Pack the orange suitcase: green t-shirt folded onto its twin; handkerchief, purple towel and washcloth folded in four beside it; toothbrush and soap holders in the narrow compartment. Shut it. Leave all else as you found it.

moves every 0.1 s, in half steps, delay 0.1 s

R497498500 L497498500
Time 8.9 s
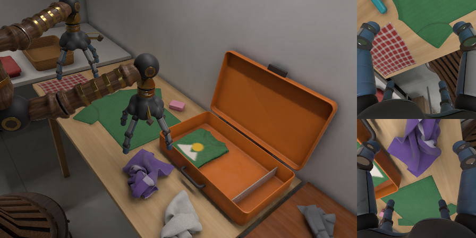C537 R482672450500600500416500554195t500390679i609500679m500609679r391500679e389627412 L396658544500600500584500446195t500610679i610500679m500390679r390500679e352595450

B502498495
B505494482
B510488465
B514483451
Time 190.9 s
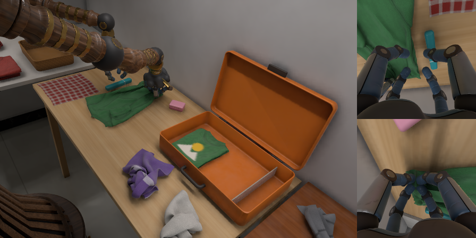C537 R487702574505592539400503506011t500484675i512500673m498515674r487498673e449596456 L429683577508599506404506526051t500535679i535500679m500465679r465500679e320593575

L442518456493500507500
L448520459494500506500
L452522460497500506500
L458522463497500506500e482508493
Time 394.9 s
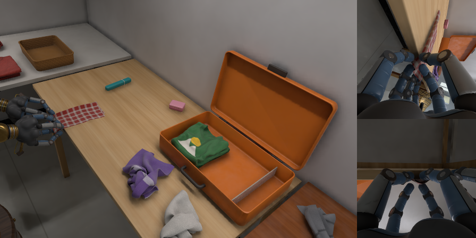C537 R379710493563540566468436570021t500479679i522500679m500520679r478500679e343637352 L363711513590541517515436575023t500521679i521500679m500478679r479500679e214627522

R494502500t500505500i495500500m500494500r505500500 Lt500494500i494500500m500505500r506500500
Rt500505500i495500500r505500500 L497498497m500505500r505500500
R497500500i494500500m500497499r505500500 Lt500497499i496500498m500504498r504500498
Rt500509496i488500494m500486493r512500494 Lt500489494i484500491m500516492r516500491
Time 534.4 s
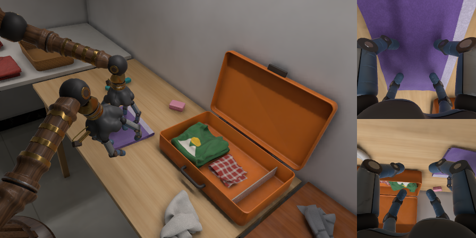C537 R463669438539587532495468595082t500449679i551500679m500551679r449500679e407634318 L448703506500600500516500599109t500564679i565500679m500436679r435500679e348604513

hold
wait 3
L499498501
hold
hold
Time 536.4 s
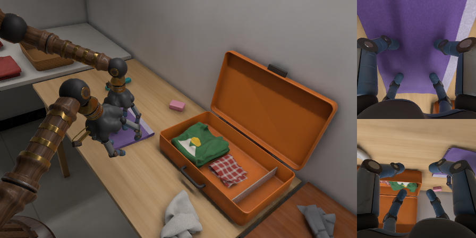C537 R463669437539587532495468594082t500449679i551500679m500551679r449500679e407634319 L448705507500600500516500599109t500564679i565500679m500436679r436500679e348604512

L494504497500498500500t500501499
L492504494500492500500
L490506493500486500500
L486506492500484500500m500498501
L484504490500482500500i500499500m499498501
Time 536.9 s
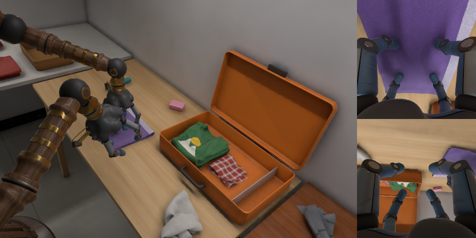C537 R463669438539587532495468595082t500449679i551500679m500551679r449500679e407634319 L447705506500600500511500599109t500565678i565501679m500437678r435500679e347605512

L486506489500480500500t500500501
L486506489500480500500i501498501m500497501
L483506489501478501500
L482506487501476501500m500496500
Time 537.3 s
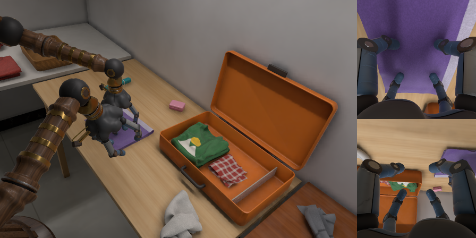C537 R463669437539587532495468594082t500449679i551500679m500551679r449500679e407634319 L445705504501600500497500600109t500565679i564501679m500437679r435500679e344608511

L482506484500476500500
L482508484500474500500
L482506484499472501500i502498500m500496501
L480506486500472500500
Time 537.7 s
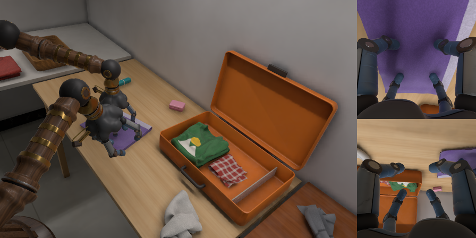C537 R463669438539587532495468594082t500449679i551500679m500551679r449500679e407634319 L442705502501600500478500598109t500565679i564500679m500436678r435500679e340611510

L479506484500472500500
L479506482501472501500i503499500
L480506483501472501500
L480506483499470501500
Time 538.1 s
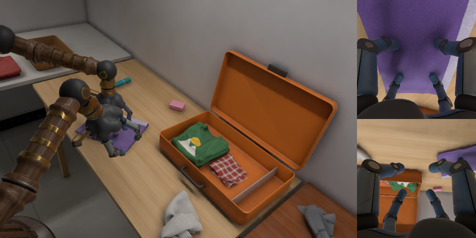C537 R463669438539587532495468594082t500449679i551500679m500551679r449500679e407634319 L439705499500600500458500591110t500564679i564499679m499435679r435500679e336615508

L479506484499470501500t500501500
L479506484500470500500m501497500
L479506484501470501500i503500501
L480506483501472501500m501498500
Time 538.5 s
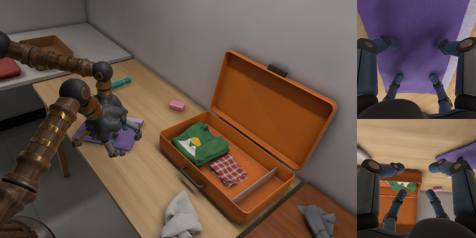C537 R463669437539587532495468594082t500449679i551500679m500551679r449500679e407634319 L435705496501600500439501579110t500564679i564499679m499435679r435500679e331620505

L480506483500472500500
L479506484499470501500
L479506484500472503500i504500500
L482506484501472501500
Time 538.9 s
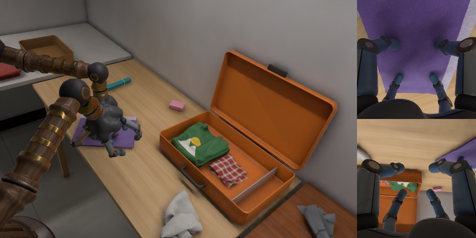C537 R463669437539587532495468594082t500449679i551500679m500551679r449500679e407634319 L431705493500600500423501564111t500564679i564499679m500434679r435499679e327624500

L480506486500472500500m501499501r500501500
L480506486500474500500
L480506486501474501500i504501501
L482506484500474503500t500502500m501500500r499502500
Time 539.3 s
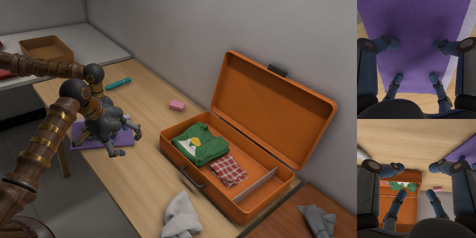C537 R463669437539587532495468594082t500449679i551500679m500551679r449500679e407634319 L428705491501600500412501547111t500564679i565499679m500434679r436499679e323628496

L482506487499476501500
L483508489500478500500
L484506487501478501500
L484506487500480503500m499500500
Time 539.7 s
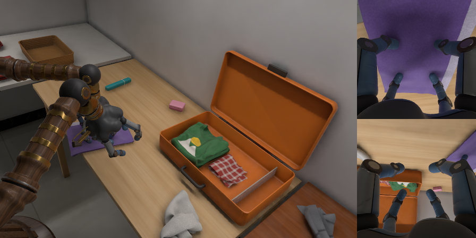C537 R463669437539587532495468594082t500449679i551500679m500551679r449500679e407634319 L425705488501600500405501530111t500565679i565500679m501435679r436500679e320631491

L484506490500482503500
L486506492501482501500i503500500
L489506492500484500500
L490506493500488500500m499500500
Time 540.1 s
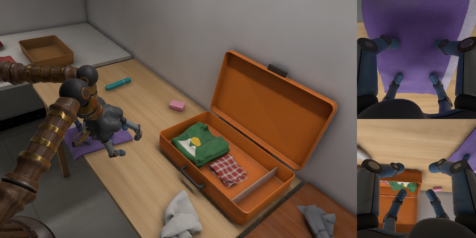C537 R463669437539587532495468594082t500449679i551500679m500551679r449500679e407634319 L423705486500600500401500516111t500565679i565501679m501435679r436500679e318633487

Lr498502501
Li503499501
hold
Lm499500501
Lt500501501
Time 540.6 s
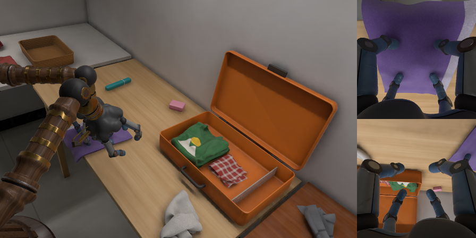C537 R463669437539587532495468594082t500449679i551500679m500551679r449500679e407634319 L422705486501600500401501511110t500565679i565500679m500435679r436500679e317634485

L496496499t500495500i495500500m499505500r505500500
R497500497501500499500 L494480500t500489500i489500500m500511500r511500500
R497500497503500497500 L494466500501502501500t500488500i488500500m500512500r512500500
R496498499504500496500e513490484 L494460500503506500500t500488500i488500500m500512500r512500500
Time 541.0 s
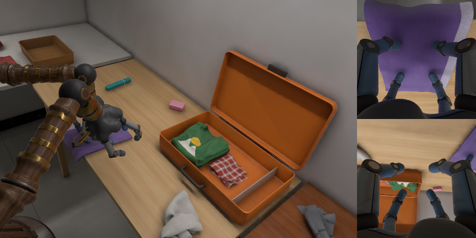C537 R463669437539586532495467594082t500449679i551500679m500551679r449500679e407634318 L422703486500600500401500511096t500558679i558500679m500442679r442500679e317634485

R494500497504500496500e520486480 L493466501506512497500
R496502499506500497500e520484477 L492474503511520494500t500491497i486500496m500514496r514500496
R494504500507500496500e518484476 L490476501513526493500t500498500i498500500m500502500r502500500
R492504500507498493500e518484476 L490476504516530493500t500499500i499500500m500501500r502500500
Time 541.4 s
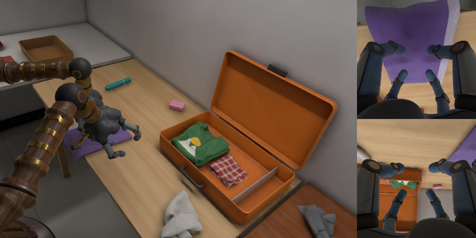C537 R463669437542584535494464593082t500449679i551500679m500551679r449500679e410631313 L421695486504600506403502524071t500546677i545500677m500456677r456500677e315634486

R493504499507498493500e517484477 L489480506517532491500t500492498i489500497m500511497r511500497
R493504501507500496500e517484480 L487482504517530491500t500499501i499500501m500501501r501500501e469496517
R490504501507500496500e516484482 L487484504516530493500t500497500i495500499m500505499r505500499
R490506501507498496500e516484482 L486486506516532493500t500503502i505500502m500495502r494500502
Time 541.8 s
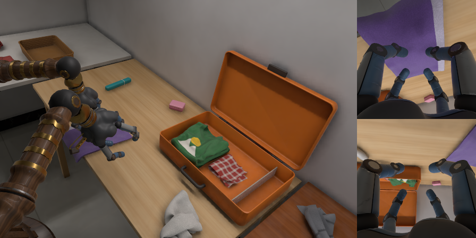C537 R462670438545580540492459591082t500449679i551500679m500551679r449500679e414627308 L419691488513598517412504546064t500543678i541500677m500459677r460500678e308635488

R492506503508498494500e514486483 L487488507514532491500
R490506504508500494500e514486486 L489488506514530491500
R489508503507500496500e514486489 L487490507516530493500
R489508503506498494500e513488490 L486494506516530493500
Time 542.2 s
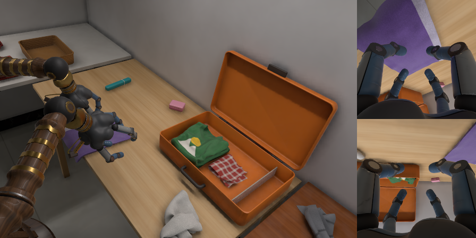C537 R460672439548575545490454588082t500449679i551500679m500551679r449500679e417624304 L417688489525594524426502567068t500544679i544500678m500456678r456500679e299632495

R490506504507498493500e513490490 L487496504514532491500
R490506504508498494500e511490492 L487496504514532491500
R490508504507498496500e513490493 L487498504517530491500
R487508504506498494500e513490496 L489498503517530491500
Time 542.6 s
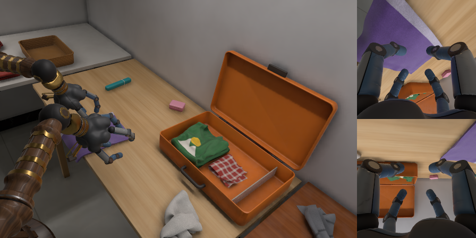C537 R459674440551571549487450586082t500449679i551500679m500551679r449500679e419621301 L415687491537589528445497583069t500544679i544500679m500456678r455500679e292626505

R487508504506498494500e511490497 L490500504520528491500
R486510506506498494500e511492497 L489500503523526491500
R487512507507498493500e507496499 L490500501523526491500
R486512509507496493500e496502499 L490500501523526491500
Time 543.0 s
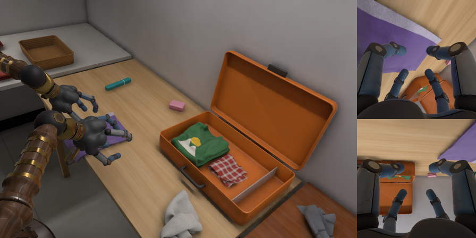C537 R456676441553566553483447583082t500449679i551500679m500551679r449500679e422619301 L413687492549581533463485592069t500544679i544500679m500456678r455500679e287619514

R484512507506496494500e493506501 L489500503523526491500
R483512509507496496500e500504503 L489500503524526493500
R483514511507498496500e506500506 L492500503524526493500
R482516510506498494500e507500510 L492500503523526491500
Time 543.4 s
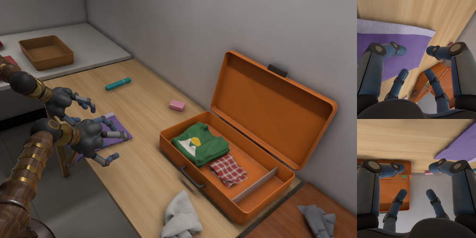C537 R453679444555561558479443580082t500449679i551500679m500551679r449500679e421620300 L412687493561571535481470593069t500544679i544500679m500456678r455500679e284613520

R482514510506496494500e500504508 L490502501523526491500
R480516511506496494500e490510507 L490500501523526491500
R482514513507498493500e489510508 L492500503523526491500
R482514513506498494500e497508511 L492500503521524493500
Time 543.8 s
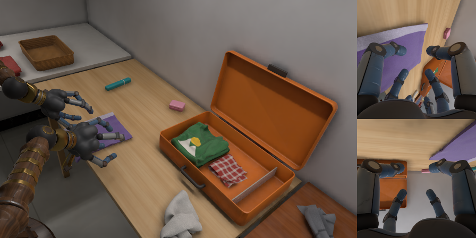C537 R449682447556556561474441577082t500449679i551500679m500551679r449500679e421621302 L411687493572561534497454589069t500544679i544500679m500456678r455500679e282608526

R483514511504498496500e504504513 L492500500518522493500
R486512509504498496500e510502513 L494500500516518496500
R487508507504498496500e507500510 L496500501513514496500
R490506504503498497500e500502506 L497500500510512496500
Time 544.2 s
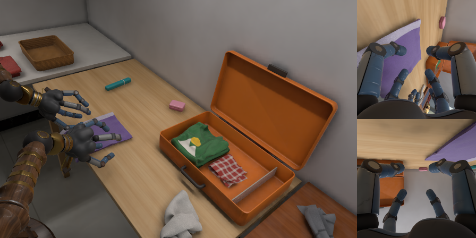C537 R446685450557551564471439574082t500449679i551500679m500551679r449500679e421622305 L410687493579553530508442581069t500544679i544500679m500456678r455500679e280603529

R493504501 L497498500506508497500
hold
hold
hold
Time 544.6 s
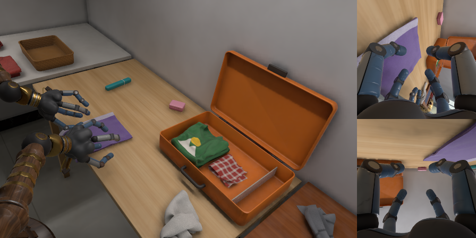C537 R445686450557550565470439573082t500449679i551500679m500551679r449500679e421623305 L410687494581551528511439579069t500544679i544500679m500456678r455500679e280602530

hold
hold
L500500497
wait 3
B496501500
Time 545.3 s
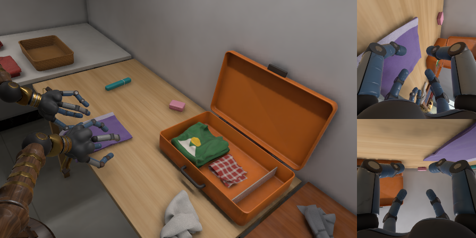C537 R445686450557550565470439573082t500449679i551500679m500551679r449500679e421622305 L410687493581551528511439579069t500544679i544500679m500456678r455500679e280602530

B486505501
L496496499501500499500 B471511502
R492494497501500499500 L492494497 B459516502
B452518502
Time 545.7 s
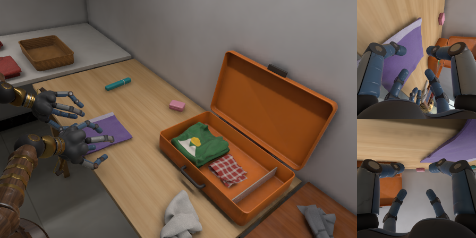C537 R437687448556551565470439573082t500449679i551500679m500551679r449500679e414622303 L401688491581551528511439578069t500544679i544500679m500456678r455500679e273602528

B450518503
B454517503
B464514502
R507504501 B478508501
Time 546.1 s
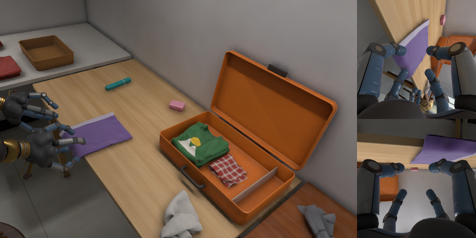C537 R413686441556550566469439573082t500449679i551500679m500551679r449500679e393623297 L377687484582550529510439578069t500544679i544500679m500456678r455500679e250602520

B492503500
hold
hold
hold
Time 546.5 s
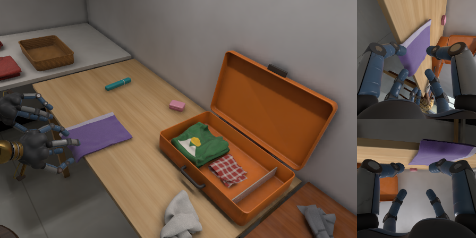C537 R411687441556550566469439573082t500449679i551500679m500551679r449500679e387623296 L375687484581551529510439579069t500544679i544500679m500456678r455500679e244602518

hold
hold
hold
hold
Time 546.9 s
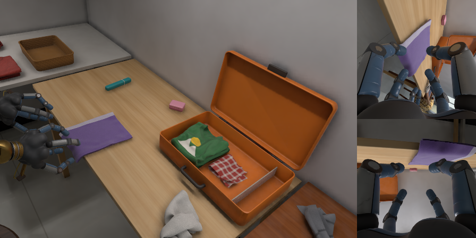C537 R410686440556550566469439573082t500449679i551500679m500551679r449500679e388622295 L374687483581550529510439578069t500544679i544500679m500456678r455500679e244602518

hold
hold
R499504499t500497500i503500500m500503500r497500500 L499504499501498499500t500504500i503500500m500496500r497500500
R497512500501500499500 L499512499t500509500i509500500m500491500r491500500
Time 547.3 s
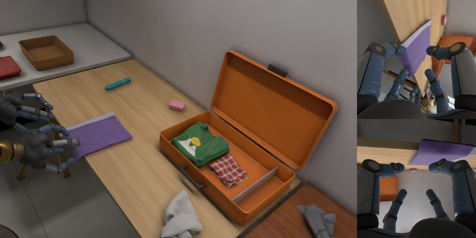C537 R410686441556550566469439573082t500449679i551500679m500551679r449500679e387623295 L375687484581550529510439578069t500544679i544500679m500456679r455500679e244602518

R497520500503500497500 L500518500500496497500m500491500
R499526501503500497500 L501524501501494496500
R499530504504500496500 L503530500503492494500t500502500
R499534504504502496500e496510518 L504534504503490494500
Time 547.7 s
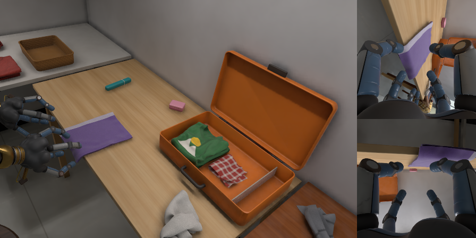C537 R410691441557548567468438572088t500446679i554500679m500554679r446500679e386624297 L375692484581548533505438578087t500553679i553500679m500447679r447500679e244606515

R501538504504502496500e503508523 L506538506503490494500
R504542507506500497500e497512523 L507540504503490494500
R504542507506500497500e487516521 L508540506503490494500
R504540507504500496500 L510538507503490494500
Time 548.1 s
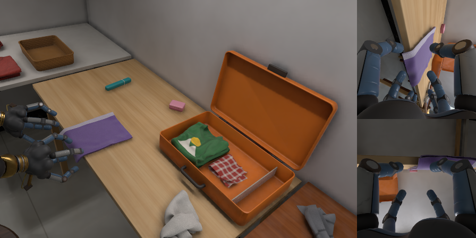C537 R411701443559543568467436569088t500446679i554500679m500554679r446500679e384627301 L377701486581544540497436577088t500554679i553500679m500446679r446500679e245615507

R506540508503502497500 L510540507503492494500
R510542510 L510542507
R513540513500500500500 L513538510
R516532513 L516528516
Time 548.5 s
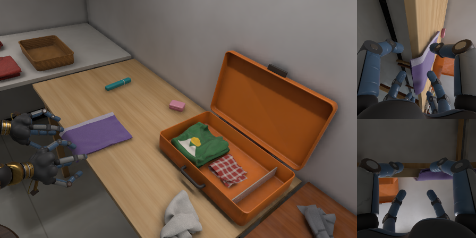C537 R413710446560541569466435568088t500446679i554500679m500554679r446500679e380630306 L380710488580540544491435576088t500554679i553500679m500446679r446500679e249621499

R520516514 L518514516
R521504516 L520504517
R521498516 L521498518
R521496516 L520496514
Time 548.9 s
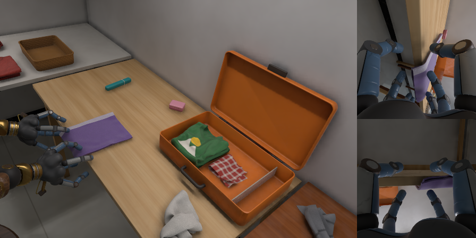C537 R418714449560541569466435568088t500446679i554500679m500554679r446500679e380632311 L384713492580540544491435576088t500554679i553500679m500446679r446500679e253623498

R517496514 L516496513e507502496
R513498510 L511498511
R507498504 L506498506
L501498499
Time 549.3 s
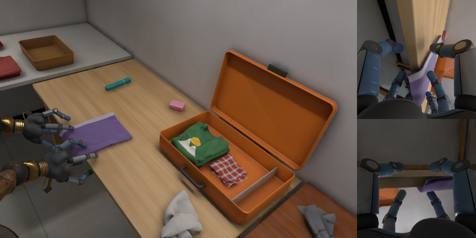C537 R422713452560541569466435568088t500446679i554500679m500554679r446500679e380633313 L388713495580541544491435576088t500554679i553500679m500446679r446500679e255623498

hold
hold
R493494496500508500500t500502500i498500500m500497500r502500500 L494494494500492500500t500497500i498500500m500502500r502500500
R487492496500514500500t500504499i495500499m500494499r506500499 L493492490500484500500t500496499i495500499m500505499r505500499
R486492494501514499500t500502500i498500500m500498500r503500500 L493492487500486500500t500498500i498500500m500502500r502500500
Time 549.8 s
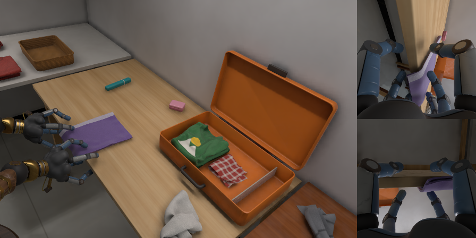C537 R422713452562541567468435569087t500447679i554500679m500553679r447500679e379633314 L388713494579541546489435576087t500553679i553500679m500447679r447500679e255623497

R489494494501512499500t500505500i496500500m500495500r505500500 L492492489500490500500t500495500i496500500m500504500r504500500
R487494496500510500500i496500500r504500500 L493494490500490500500i497500501m500504501r504500501
R487494496500508500500t500505500i496500500m500495500r505500500e480510506 L494496489500492500500t500495500i496500500
R490494499t500504500i496500500m500495500r504500500 L496494490501494499500t500496500i496500500m500504500r505500500
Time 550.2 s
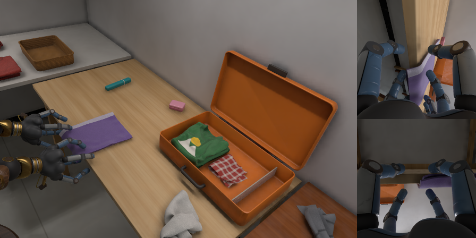C537 R419711451568541561474435572076t500452679i549500678m500548679r452500679e375635315 L386711492574541553483436575077t500547679i549500679m500451679r451500679e254626492

R493494499500502500500t500505500i496500500m500495500r505500500 L497494492t500497499i496500499m500504499r504500499
R493496499t500504500i496500500m500495500r504500500 L499496493t500490496i485500495m500515495r515500495
R493496499t500505500i496500500m500495500r505500500 L499496493t500496500i496500500m500504500r504500500
R493494499t500504500i496500500m500496500r504500500 L499494493i498500501m500502501r502500501
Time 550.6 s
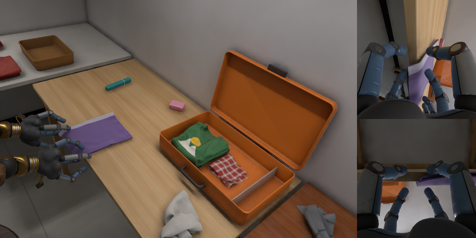C537 R418711451569541560476435572065t500458679i544500678m500542679r458500679e373636315 L385711491573540555480435574064t500542677i542500677m500458678r458500678e254628491

R494494500t500505500i496500500m500495500r505500500 L497496494t500500503i501500503m500500503r500500503
R494496500i496500500r504500500 L497496494t500497501i498500501m500503501r503500501
R494498500t500505500i496500500m500495500r505500500 L500496494500502500500t500495500i496500500m500504500r505500500
R494498500500498500500i496500500m500496500r504500500 L500498494t500495500i495500500m500505500r505500500
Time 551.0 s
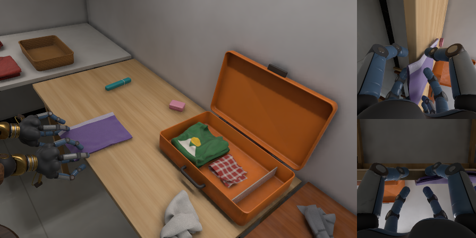C537 R416710451569541560476435572054t500463679i540500678m500537679r463500679e373636315 L385710489573540555480435574057t500538679i539500679m500461679r462500679e254628491

R494498500t500505500i496500500m500495500r505500500 L500498494t500495500i495500500m500505500r505500500
R496498501i496500500m500496500r504500500 L500496494500502500500t500496500i496500500m500505500r505500500
R494496503500498500500t500505500i496500500m500495500r505500500 L500496494t500495500i495500500m500505500r505500500
R494498500t500503500i496500500r504500500 L500498494500502500500t500496500i495500500m500505500r504500500
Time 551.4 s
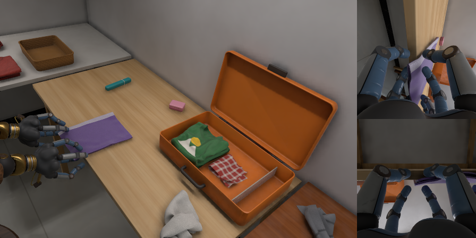C537 R415710451568541560475435572044t500469679i535500678m500532679r468500679e373636315 L385710488574541554482435574045t500532679i534500679m500467679r468500679e254627491

R494500500500498500500t500505500i496500500m500495500r505500500 L500500494500502500500t500495500i495500500m500505500r505500500
R496500501501496499500t500503500i496500500m500496500r504500500 L501500496500502500500i495500500m500505500r504500500
R496500501t500505500i496500500m500495500r505500500 L501500496500504500500t500495498i493500497m500507497r507500497
R496500501500498500500i496500500m500496500r504500500 Lt500488494i483500492m500517491r517500491
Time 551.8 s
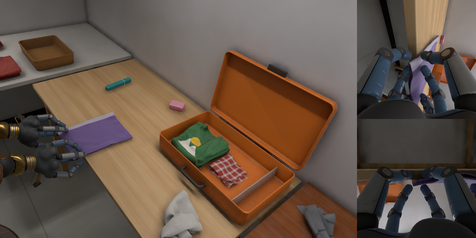C537 R414710452567540562473435571033t500474679i531500679m500527679r473500679e374635315 L386710488575541553483435574034t500526679i528500679m500473679r473500679e254627491

R496500501500498500500t500505500i496500500m500495500r505500500 L499500496500502500500t500496500i497500500m500504500r504500500
R496500499500496500500i496500500m500496500 L499500493500502500500i501500503
R494500500t500505500i495500500m500494499r506500499 L500500494500504500500t500502503i503500504m500497504r498499504
R496500501500498500500t500503500i495500500 L500502494t500497501i498500501m500502501r502499501
